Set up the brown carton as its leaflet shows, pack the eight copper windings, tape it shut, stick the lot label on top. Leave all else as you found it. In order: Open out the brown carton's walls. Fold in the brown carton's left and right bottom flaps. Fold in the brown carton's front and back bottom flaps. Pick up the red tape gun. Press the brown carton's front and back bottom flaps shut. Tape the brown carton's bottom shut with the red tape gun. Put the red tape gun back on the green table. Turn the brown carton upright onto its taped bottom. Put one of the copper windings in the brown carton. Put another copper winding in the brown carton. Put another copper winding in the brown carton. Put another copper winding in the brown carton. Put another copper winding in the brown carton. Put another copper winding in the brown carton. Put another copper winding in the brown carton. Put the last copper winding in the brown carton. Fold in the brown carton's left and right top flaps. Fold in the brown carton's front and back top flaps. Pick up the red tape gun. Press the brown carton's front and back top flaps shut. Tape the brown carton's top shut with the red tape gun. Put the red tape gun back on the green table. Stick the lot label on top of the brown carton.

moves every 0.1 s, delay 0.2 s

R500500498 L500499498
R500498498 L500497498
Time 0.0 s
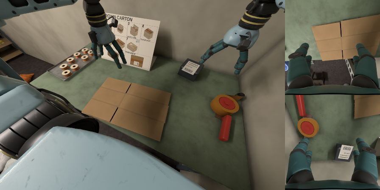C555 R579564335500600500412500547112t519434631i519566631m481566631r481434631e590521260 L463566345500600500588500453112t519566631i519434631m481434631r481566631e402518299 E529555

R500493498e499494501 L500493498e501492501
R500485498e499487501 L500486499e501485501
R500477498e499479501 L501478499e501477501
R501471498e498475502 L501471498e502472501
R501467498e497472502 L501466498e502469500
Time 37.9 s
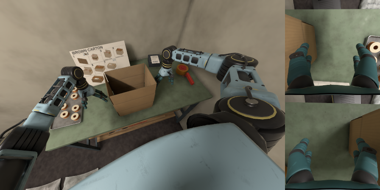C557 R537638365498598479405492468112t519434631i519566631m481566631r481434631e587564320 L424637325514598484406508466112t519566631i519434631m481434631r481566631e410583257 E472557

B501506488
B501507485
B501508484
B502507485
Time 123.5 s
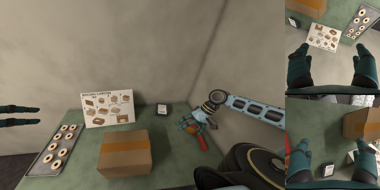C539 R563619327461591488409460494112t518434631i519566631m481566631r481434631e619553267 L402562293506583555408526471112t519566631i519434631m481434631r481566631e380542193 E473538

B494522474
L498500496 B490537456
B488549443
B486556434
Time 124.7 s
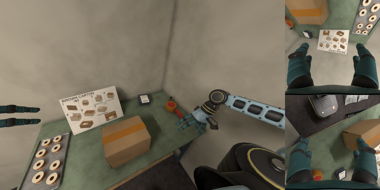C538 R564618328461591488408460494112t518434631i519566631m481566631r481434631e620553268 L403563294507583556408527471112t519566631i519434631m481434631r481566631e382542195 E473538

hold
hold
hold
hold
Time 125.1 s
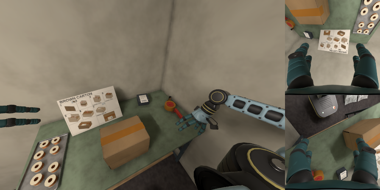C539 R563619327461591488409460494112t518434631i519566631m481566631r481434631e618553266 L402562293506583555408526471112t519566631i519434631m481434631r481566631e379542192 E473538

hold
hold
hold
hold
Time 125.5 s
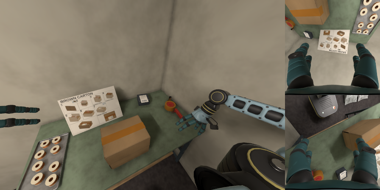C538 R563619327461591488409460494112t518434631i519566631m481566631r481434631e619553267 L402562293506583556408526471112t519566631i519434631m481434631r481566631e380542193 E473538

hold
hold
Le499503501
Le498507504
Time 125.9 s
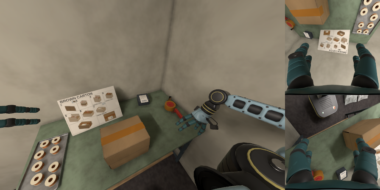C539 R563619327461591488409460494112t518434631i519566631m481566631r481434631e619553267 L402562293506583555408526471112t519566631i519434631m481434631r481566631e380542193 E473538

Le496514505
Le496516508
Le496517508
Le497515509
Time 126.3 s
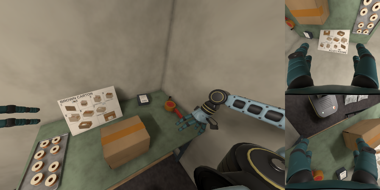C539 R563619327461591488409460494112t518434631i519566631m481566631r481434631e619553267 L402562293506583555408526471112t519566631i519434631m481434631r481566631e379545194 E473538

Le497516509
Le497517509
Le497519511
Le497520513
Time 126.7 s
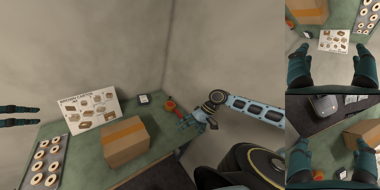C539 R563619327461591488409460494112t518434631i519566631m481566631r481434631e619553267 L402562293506583555408526471112t519566631i519434631m481434631r481566631e378551197 E473538

Re500501501 Le499523515
Le499521512
hold
hold
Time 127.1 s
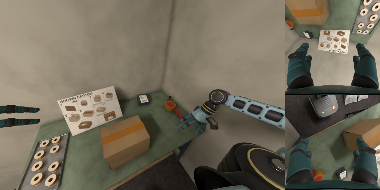C539 R563619327461591488409460494112t518434631i519566631m481566631r481434631e619553267 L402562293506583555408526471112t519566631i519434631m481434631r481566631e377558202 E473538

hold
hold
R486500511510497497500 L506525502499498504500
R471500524521495493500 L512550505499495508500
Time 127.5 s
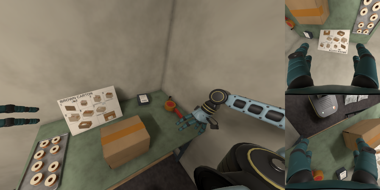C539 R563618327461591488409460494112t518434631i519566631m481566631r481434631e619553266 L402562293506583556408526471112t519566631i519434631m481434631r481566631e377558202 E473538

R459500534529493490500 L517570507498493511500
R455499537532492489500 L518575507499493512500
R454499537533492490500 L519576507499493512500
R454501536533492491500 L520576506499494512500
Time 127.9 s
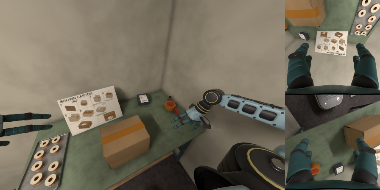C539 R555619335469595506406470481112t518434631i519566631m481566631r481434631e618553274 L406578295496584554408518466112t519566631i519434631m481434631r481566631e378563203 E473538

R457504534534493493500 L520577506500493513500
R461509531535494495500 L519577506503493513500
R467517525536495498500 L516577506511494515500
R473525519536497502500 L513574505518495516500
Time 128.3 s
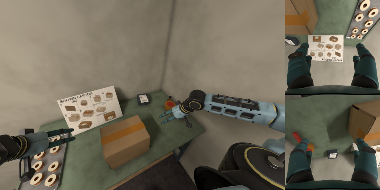C539 R542620347477591534406488467112t518434631i519566631m481566631r481434631e615554284 L411600298482583552409506459112t519566631i519434631m481434631r481566631e379570207 E473538

R481534510535498507500 L510567503525497516500
R487541504534498512500 L508559501529499515500
R489546499532496515500 L507553502531503514500
R488549497531493517500e471533536 L508551504532506513500
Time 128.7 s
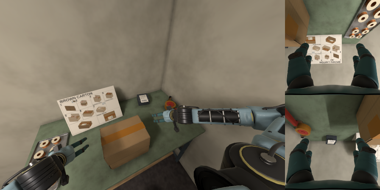C539 R533627356475571566408504462112t518434631i519566631m481566631r481434631e611558293 L414625300464570562412497453112t519566631i519434631m481434631r481566631e384584209 E473538

R484550495529489518500e463539539 L511550507532510511500
R481547495526487518500e458546534 L513548509530513509500
R484533494518488514500e468536522 L511535506520511506500
hold
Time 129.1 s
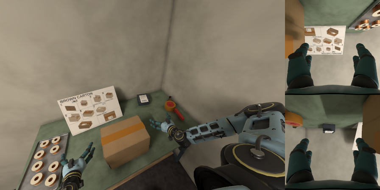C539 R529643358462537585409502458112t518434631i519566631m481566631r481434631e603568304 L416642304458537583411500455112t519566631i519434631m481434631r481566631e390596205 E473538

R497505495 L503506498504503501500
L501501497
hold
hold
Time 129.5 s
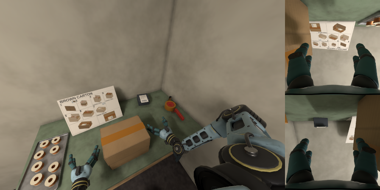C539 R525651356450519584414498449112t518434631i519566631m481566631r481434631e595577309 L419650305465519592407502464112t519566631i519434631m481434631r481566631e394601205 E473538

R492500496 L508500503
R484499491 L517499506
R478499487 L524499508
R478498486 L525499508e511510515
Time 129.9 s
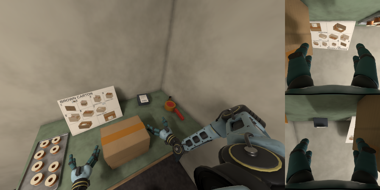C539 R523651355450519584414498449112t518434631i519566631m481566631r481434631e594578309 L420651306465519592407502464112t519566631i519434631m481434631r481566631e395602206 E473538

R484499490 L518499506
hold
Ri500506498m500506498 Li500494498m500494498
Ri500509497m500509497 Li500491497m500491497
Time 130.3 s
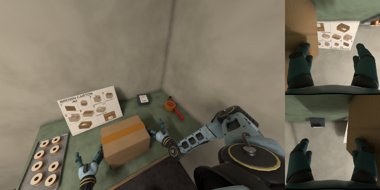C539 R517650352450519585414498449109t518434631i519560633m481560633r481434631e591580311 L427651308465519592407502464110t519566631i519440633m481440633r481566631e398605210 E473538

Ri500511496m500511496 Li500489496m500489496
Ri500513495m500513495 Li500487496m500487496
Ri500514494m500514494 Li500486495m500486495
Ri500516493m500515494 Li500485494m500485494
R496495498496499498500i500517493m500516493 L502495500496500498500i500484493m500484493
R495485498489499494500i500518492m500517493 L501485499489500495500i500483493m500483493
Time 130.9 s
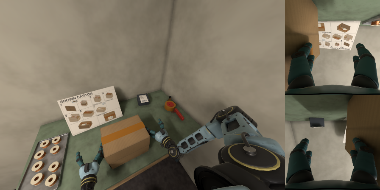C539 R517650352450519585414498449108t518434631i519559634m481559634r481434631e591580311 L427651309465519592407502464109t519566631i519441634m481441634r481566631e398605210 E473538

R491478498483499491500i500519492m500518492 L498477497483499492500i500482492m500482492
R486475496479498490500i500519491m500518492 L495475494480499490500i500482492m500482492
R482478495478496490500m500519492 L493478491479499489500i500482492
R479481494478496490500i500518491m500518492 L492482490478499488500i500482491m500482491
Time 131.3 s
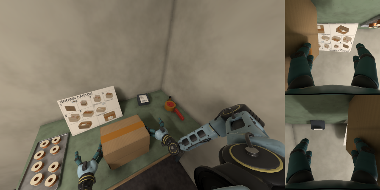C539 R517647352452533582413498450112t518434631i519562632m481562632r481434631e597573308 L426647307465533588408502462112t519566631i519438633m481438633r481566631e393600208 E473538

R478484495478495490500i500518491m500518491 L492485491478499488500i500482491
R478488495477495490500m500518491 L492488491479498487500i500482491m500482491
R478491495477495490500i500518491e489484514 L492491491479498487500i500481491
R477494494477496490500m500518491e483486519 L492494490479498487500i500481491m500482491
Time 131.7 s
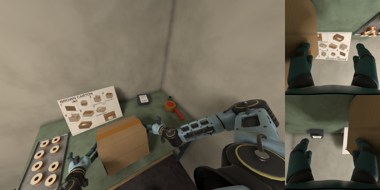C539 R512642352456557569414497448112t518434631i519564631m481564632r481434631e599566309 L421642304468558575409504459112t519566631i519436632m481436632r481566631e388592208 E473538

R477497494478496490500i500518491m500518491 L492497491479498487500i500481490m500482490
R477501494478496489500m500519490 L492501491479498487500m500481490
R477504494478496489500i500519491 L493504492479498487500i500481489
R477506494477496489500 L493507492479498486500
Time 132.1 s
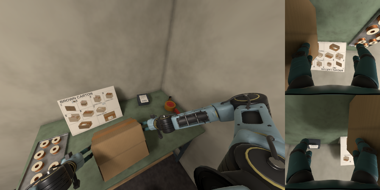C539 R506641351463578551416494447112t518434631i519565631m481565632r481434631e593562314 L417641300475578558411506454112t519566631i519436632m481435631r481566631e385586208 E473538

R477509495478496488500 L493509492479498486500i500481489m500481490
R477512495478496488500i500519490m500519490 L493512492480498485500i500480489
R477515495478497488500 L493515492480498486500m500480490
R477517495478497488500 L493518492480497485500
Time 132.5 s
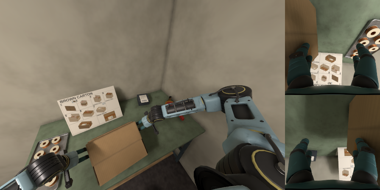C539 R501645350474592528417493445112t518434631i519565632m481565632r481434631e581560322 L413644296486592536414507450112t519566631i519436631m481435631r481566631e384584210 E473538

R477520495479497488500i500520489m500520489 L493521493480497485500i500480489e504502519
R478524495479497488500 L493524494480498485500
R480528495479498488500 L495528495480498485500
R484533495479498488500 L498532497480499486500
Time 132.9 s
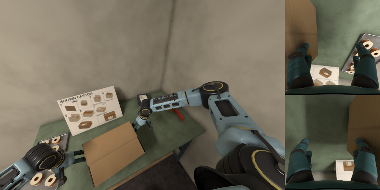C539 R496652349489599504417493444112t518434631i519565632m481565632r481434631e565562327 L410652292501599513417508445112t519566631i519434631m481434631r481566631e385584215 E473538

R492528498482499491500i500520488 L497528497484499488500
R503516502 L492516494490500492500
R512504507 L487504489
R519497511e505497501 L483497485i500484492
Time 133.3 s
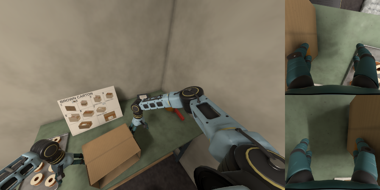C539 R493661349502599483417493444112t518434631i519566631m481566631r481434631e552570328 L408661290515599492419508442112t519566631i519434630m481433631r481566631e388588221 E473538

R519496510i500510494m500510494e506496501 L484495486i500490495m500490494
R514497508i500496503m500496502 L488497491i500503502m500504502
Ri500486508m500486508 Li500514508m500514507
Ri500484509m500484509 Li500516509m500516508
